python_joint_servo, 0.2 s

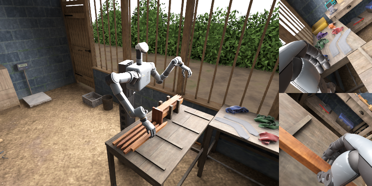R joints 60 114 -119 121 -14 -19 120, 396 -455 903, 0 -1 -100, 98 -22 0, 19, tips 17 31 123, 25 66 124, 6 66 124, -14 66 121. L joints 8 37 28 136 52 -100 6, 477 377 1169, 19 -4 -98, -96 18 -20, 32, tips 17 -23 123, 26 -71 125, 6 -71 124, -15 -72 121. Torso joints 728. Base. Camera 804 -1440 1815, -42 80 -44, 89 46 0
right.servo_j([1.043, 1.994, -2.076, 2.115, -0.251, -0.335, 2.090])
right.gripper.move(0.019)
right.move_thumb(0.017, 0.031, 0.123)
right.move_index(0.025, 0.066, 0.124)
right.move_middle(0.006, 0.066, 0.124)
right.move_ring(-0.014, 0.066, 0.121)
left.servo_j([0.139, 0.647, 0.486, 2.369, 0.913, -1.737, 0.104])
left.gripper.move(0.032)
left.move_thumb(0.017, -0.023, 0.123)
left.move_index(0.026, -0.071, 0.125)
left.move_middle(0.006, -0.071, 0.124)
left.move_ring(-0.015, -0.072, 0.121)
torso.move(0.728)
base.move(0.000, 0.000, 0.000)

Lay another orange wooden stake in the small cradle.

right.servo_j([1.065, 1.975, -1.965, 2.220, 0.112, -0.456, 1.791])
right.gripper.move(0.004)
right.move_thumb(0.020, 0.062, 0.109)
right.move_index(0.023, 0.047, 0.117)
right.move_middle(0.006, 0.056, 0.120)
right.move_ring(-0.014, 0.060, 0.119)
left.servo_j([0.139, 0.647, 0.486, 2.367, 0.913, -1.736, 0.104])
left.move_thumb(0.017, -0.022, 0.123)
left.move_index(0.025, -0.071, 0.125)
